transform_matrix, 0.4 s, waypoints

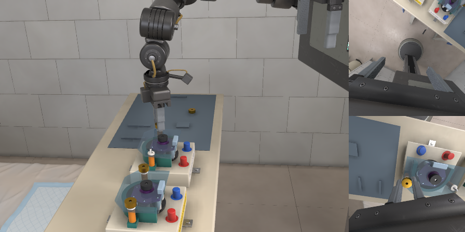R 561 -128 109, 0 -1 -100, -10 99 -1, 25. L 255 142 403, 0 0 -100, 0 -100 0, 110. Base. Camera 684 932 623, -14 -90 -42, -98 18 -4
right matrix: -0.995 -0.101 0.004 0.561 -0.101 0.995 -0.005 -0.128 -0.003 -0.006 -1.000 0.109; gripper: 0.025
left matrix: 1.000 -0.001 -0.001 0.255 -0.001 -1.000 0.000 0.142 -0.001 0.000 -1.000 0.403; gripper: 0.110
base: 0.000 0.000 0.000

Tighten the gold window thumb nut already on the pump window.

right matrix: -1.000 0.003 0.003 0.561 0.003 1.000 -0.006 -0.128 -0.003 -0.006 -1.000 0.109; gripper: 0.040
left matrix: 1.000 0.000 0.000 0.256 0.000 -1.000 0.000 0.142 0.000 0.000 -1.000 0.403
